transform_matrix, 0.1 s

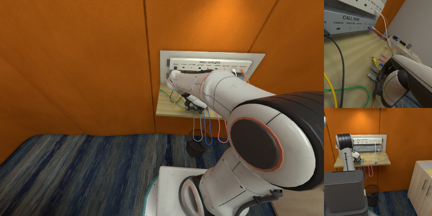R 505 -18 876, 5 -3 -100, 10 -99 3, 0, tips 24 56 151, 27 77 154, 9 63 90, -14 59 81, -31 59 73. Base. Camera 19 163 1418, 67 4 -74, 7 -100 0
matrix: 0.994 0.096 0.050 0.505 0.097 -0.995 -0.028 -0.018 0.048 0.033 -0.998 0.876; gripper: 0.000; thumb: 0.024 0.056 0.151; index: 0.027 0.077 0.154; middle: 0.009 0.063 0.090; ring: -0.014 0.059 0.081; little: -0.031 0.059 0.073
base: 0.000 0.000 0.000

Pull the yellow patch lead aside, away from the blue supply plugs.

matrix: 0.994 0.094 0.047 0.503 0.095 -0.995 -0.031 -0.020 0.044 0.036 -0.998 0.870; thumb: 0.025 0.056 0.153; index: 0.027 0.078 0.155; middle: 0.009 0.062 0.094; ring: -0.014 0.059 0.084; little: -0.030 0.058 0.076
